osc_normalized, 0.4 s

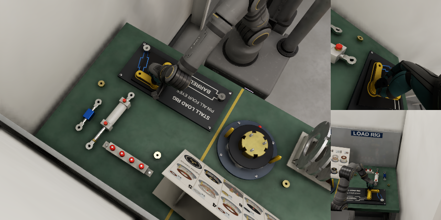R 384 -209 63, 0 0 -100, -43 -90 0, 14, tips 12 21 105, 14 57 105, 5 37 59. Base. Camera 789 38 1066, -30 -14 -94, -53 85 4

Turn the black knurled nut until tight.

[0.000, 0.000, 0.000, 0.000, 0.000, 0.000, 0.48, -0.041, -0.155, 0.034, -0.011, 0.142, 0.037, 0.000, 0.000, 0.000, 0.000, 0.000, 0.000]
